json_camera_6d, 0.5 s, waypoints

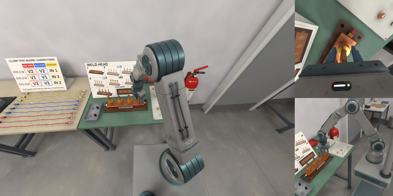R -65 13 781, 0 65 76, 68 56 -48, 46. Base. Head -2 50. Camera 679, 0 -65 -76
{"arm": {"position": [-0.065, 0.013, 0.781], "rotation": [0.736, -0.518, 0.435, 0.677, 0.561, -0.476], "gripper": 0.046}, "base": [0.000, 0.000, 0.000], "head": [-0.043, 0.866]}

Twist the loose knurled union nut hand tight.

{"arm": {"position": [-0.066, 0.013, 0.782], "rotation": [-0.186, -0.752, 0.633, 0.982, -0.143, 0.119], "gripper": 0.046}, "base": [0.000, 0.000, 0.000], "head": [-0.041, 0.866]}
